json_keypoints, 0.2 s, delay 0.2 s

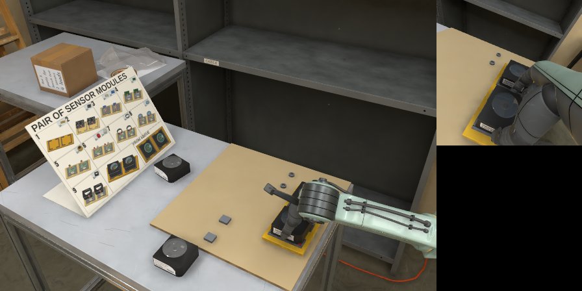R 516 -62 54, 31 -7 -95, -21 -98 0, 49, tips 21 12 149, 20 105 150, 8 54 76, -13 51 67. Base. Camera 416 695 829, 30 -76 -58, -94 -34 -3
{"arm": {"points": [479.1, -54.1, 167.6, 523.2, -28.3, 53.7, 508.4, -95.4, 53.6], "thumb": [20.8, 11.6, 148.6], "index": [20.4, 105.1, 149.6], "middle": [8.0, 53.7, 76.2], "ring": [-13.4, 51.4, 67.1]}, "base": [0.0, 0.0, 0.000]}

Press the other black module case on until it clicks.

{"arm": {"points": [479.9, -54.8, 155.3, 521.4, -36.3, 41.0, 509.8, -89.0, 41.0], "thumb": [23.6, 61.7, 135.7], "index": [25.4, 52.1, 137.6], "ring": [-13.4, 50.5, 67.7]}}
